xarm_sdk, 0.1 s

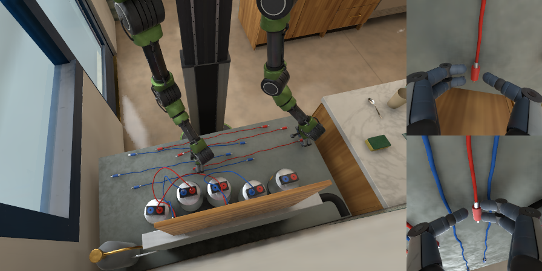R 325 -119 7, 20 -17 -97, 98 12 18, 19, tips 0 -18 128, 12 18 130, -12 18 130. L 253 526 18, 5 19 -98, -99 -12 -8, 26, tips 0 22 129, 12 -21 131, -12 -21 130. Base. Camera 764 -106 1250, -46 4 -89, 14 99 -3
right.set_servo_cartesian([325.0, -119.3, 6.9, 169.5, 10.7, 95.2])
right.set_gripper_position(130)
right.move_thumb(0.0, -18.2, 127.8)
right.move_index(11.5, 18.1, 129.7)
right.move_middle(-11.5, 18.2, 129.8)
left.set_servo_cartesian([252.9, 525.9, 18.2, -175.4, 10.6, -82.4])
left.set_gripper_position(175)
left.move_thumb(0.0, 22.4, 129.2)
left.move_index(11.5, -20.6, 130.6)
left.move_middle(-11.5, -20.6, 130.2)
base.move(0.0, 0.0, 0.0)

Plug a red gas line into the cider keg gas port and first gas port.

right.set_servo_cartesian([318.8, -119.7, 1.4, 173.9, 10.6, 96.0])
right.set_gripper_position(152)
right.move_thumb(0.0, -20.5, 129.8)
right.move_index(11.5, 19.4, 130.8)
right.move_middle(-11.5, 19.3, 130.8)
left.set_servo_cartesian([252.3, 525.1, 7.3, -176.0, 10.5, -82.6])
left.set_gripper_position(176)
left.move_thumb(0.0, 22.2, 129.2)
left.move_index(11.5, -21.3, 131.1)
left.move_middle(-11.5, -21.3, 131.0)
base.move(0.0, 0.1, 0.0)
